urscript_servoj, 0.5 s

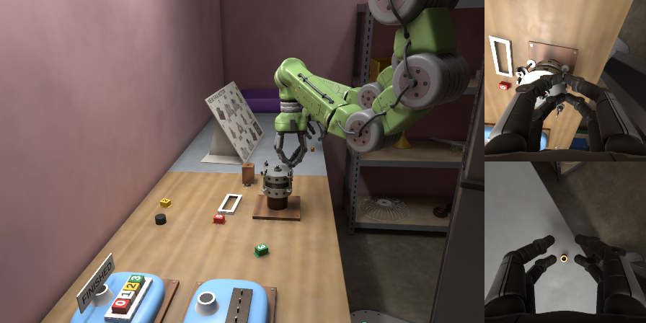R joints 22 6 23 68 123 114 -54, 477 -452 68, -5 -34 -94, -99 13 0, 30, tips 18 -23 146, 18 23 146, -18 23 146, -18 -23 146. L joints -27 -23 54 83 101 165 160, 377 60 150, -5 8 -100, -87 -50 0, 0, tips 18 5 146, 18 -10 147, -18 -5 147, -18 6 146. Torso joints 805. Base. Camera -29 1008 563, 48 -79 -37, -86 -51 -4
servoj([0.3911, 0.1113, 0.4099, 1.1950, 2.1473, 1.9845, -0.9444]) # right
rq_move(194) # right
set_thumb([0.018, -0.023, 0.146]) # right
set_index([0.018, 0.023, 0.146]) # right
set_middle([-0.018, 0.023, 0.146]) # right
set_ring([-0.018, -0.023, 0.146]) # right
servoj([-0.4717, -0.4032, 0.9416, 1.4472, 1.7693, 2.8804, 2.7961]) # left
rq_move(255) # left
set_thumb([0.018, 0.005, 0.146]) # left
set_index([0.018, -0.010, 0.147]) # left
set_middle([-0.018, -0.005, 0.147]) # left
set_ring([-0.018, 0.006, 0.146]) # left
set_torso([0.805])
set_base([0.000, 0.000, 0.0000])

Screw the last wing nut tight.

servoj([0.3913, 0.1239, 0.3790, 1.2185, 2.1438, 1.9910, -0.9497]) # right
set_thumb([0.018, -0.024, 0.146]) # right
servoj([-0.4948, -0.4938, 1.0380, 1.4145, 1.9711, 2.5998, 2.1799]) # left
set_thumb([0.019, -0.022, 0.127]) # left
set_index([0.018, 0.032, 0.117]) # left
set_middle([-0.018, 0.037, 0.114]) # left
set_ring([-0.018, -0.034, 0.116]) # left
set_base([0.000, 0.000, -0.0002])
